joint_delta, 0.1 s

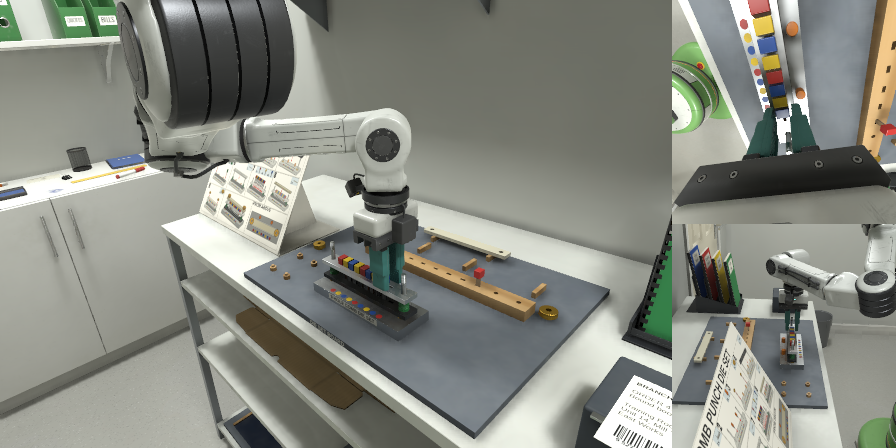R joints -83 71 105 131 -66 -92 40, 598 68 89, 0 0 -100, 100 -1 0, 21. Torso joints 486. Base. Camera 169 -333 443, 58 71 -40, 75 -66 -7

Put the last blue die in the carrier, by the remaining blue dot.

R500500500500500500500505
